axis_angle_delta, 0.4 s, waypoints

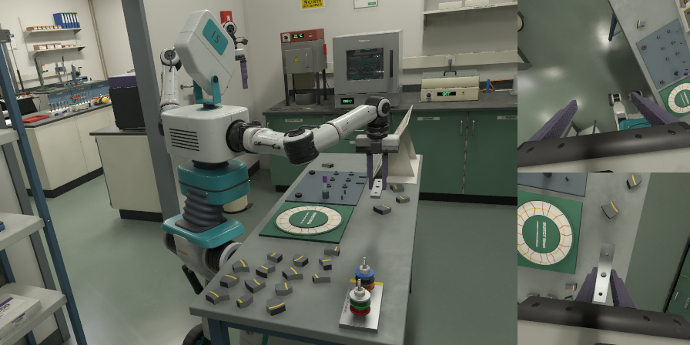R 233 -607 1002, 1 1 -100, 39 -92 0, 30. L 437 242 1277, 0 0 -100, 0 -100 0, 128. Base. Camera -918 -1236 1519, 66 67 -32, 69 -72 -10

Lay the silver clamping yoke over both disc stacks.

right position: -12.7 -7.7 -0.3; rotation: -0.88 0.47 0.00 0.5; gripper: 2.2
left position: 0.0 0.0 0.0; rotation: 0.51 -0.82 0.26 0.1
